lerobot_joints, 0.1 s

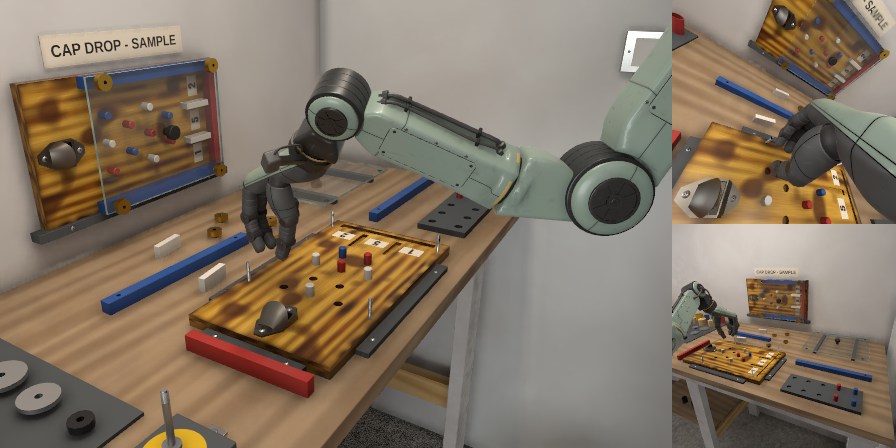R joints -66 19 94 -25 -84 40, 393 521 94, 1 1 -100, 92 38 2, 23, tips 19 35 148, 31 77 150, 9 77 149, -14 49 79. Torso joints 741. Base. Camera -375 684 455, 87 -30 -39, -32 -95 0
{"j1.pos": -65.9, "j2.pos": 19.1, "j3.pos": 93.8, "j4.pos": -25.0, "j5.pos": -84.0, "j6.pos": 39.5, "grip.pos": 20, "thumb_x.pos": 19.5, "thumb_y.pos": 35.1, "thumb_z.pos": 148.2, "index_x.pos": 30.7, "index_y.pos": 77.0, "index_z.pos": 149.7, "middle_x.pos": 8.5, "middle_y.pos": 77.5, "middle_z.pos": 149.5, "ring_x.pos": -13.6, "ring_y.pos": 48.6, "ring_z.pos": 79.4, "t1.pos": 741.3, "forward.pos": 0.0, "left.pos": 0.0, "turn_left.pos": 0.0}

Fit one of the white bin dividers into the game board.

{"j1.pos": -62.4, "j2.pos": 23.6, "j3.pos": 87.1, "j4.pos": -18.5, "j5.pos": -77.4, "j6.pos": 29.0, "grip.pos": 20, "thumb_x.pos": 19.4, "thumb_y.pos": 35.5, "thumb_z.pos": 148.2, "index_x.pos": 30.6, "index_y.pos": 76.9, "index_z.pos": 149.7, "middle_x.pos": 8.6, "middle_y.pos": 78.2, "middle_z.pos": 149.8, "ring_x.pos": -13.7, "ring_y.pos": 48.6, "ring_z.pos": 79.5, "t1.pos": 741.3, "forward.pos": 0.1, "left.pos": 0.0, "turn_left.pos": 0.0}
